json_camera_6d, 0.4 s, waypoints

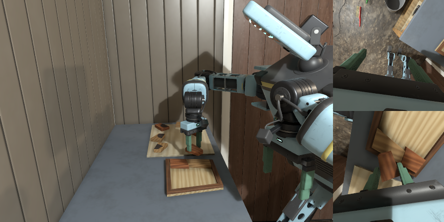R 119 153 1093, 4 96 29, -79 21 -58, 46. L 282 164 605, 4 96 29, -29 -26 92, 110. Base. Camera 545, -4 -96 -28
{"right": {"position": [0.119, 0.153, 1.093], "rotation": [0.615, 0.201, -0.762, -0.787, 0.210, -0.580], "gripper": 0.046}, "left": {"position": [0.282, 0.164, 0.605], "rotation": [-0.956, 0.120, -0.267, -0.290, -0.263, 0.920], "gripper": 0.110}, "base": [0.000, 0.000, 0.000]}

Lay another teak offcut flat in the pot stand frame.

{"right": {"position": [0.135, 0.184, 0.989], "rotation": [0.940, 0.055, -0.337, -0.338, 0.283, -0.897], "gripper": 0.036}, "left": {"position": [0.282, 0.165, 0.605], "rotation": [-0.956, 0.121, -0.267, -0.290, -0.264, 0.920], "gripper": 0.110}, "base": [0.000, 0.000, 0.000]}
